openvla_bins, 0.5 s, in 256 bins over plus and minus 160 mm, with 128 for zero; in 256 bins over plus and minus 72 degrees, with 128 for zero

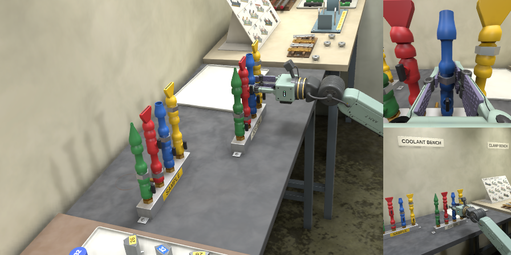R 173 -131 1355, -92 -10 39, 38 -49 78, 28. Base. Camera 717, -12 -86 -50

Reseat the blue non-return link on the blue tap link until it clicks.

128 132 130 128 126 127 1 128 128 128
